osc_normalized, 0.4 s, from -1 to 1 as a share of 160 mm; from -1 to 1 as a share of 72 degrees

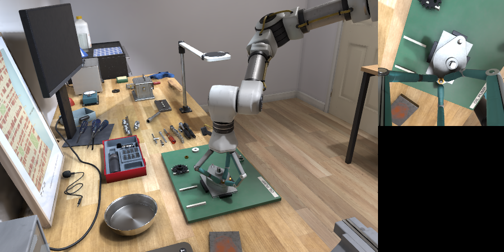R 528 -292 37, 0 0 -100, -99 14 0, 17, tips 0 -15 167, 13 7 167, -13 7 167. Base. Camera 834 381 605, -26 -86 -43, -95 32 -5

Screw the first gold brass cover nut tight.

[-0.003, 0.001, 0.001, 0.001, 0.003, -0.002, 0.86, 0.000, 0.026, -0.001, -0.021, -0.010, 0.000, 0.020, -0.009, 0.000, 0.000, 0.000, 0.000]
